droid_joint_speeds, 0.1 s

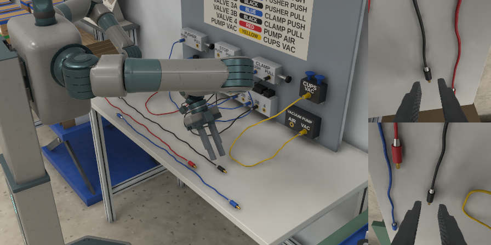R joints 90 32 -123 120 -110 97 -4, 491 -299 58, 6 -57 -82, 99 10 0, 30. L joints 89 48 -124 128 -113 99 1, 420 396 59, -5 57 -82, -100 -9 0, 30. Torso joints 799. Base. Camera -260 -1380 979, 43 75 -51, 86 -51 -3

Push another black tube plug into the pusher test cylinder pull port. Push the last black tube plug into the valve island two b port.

[-0.06, 0.01, -0.04, -0.05, -0.08, -0.05, -0.02, 0.76, -0.05, 0.02, -0.04, -0.06, -0.08, -0.06, -0.04, 0.76, -0.001, 0.000, 0.000, 0.00]
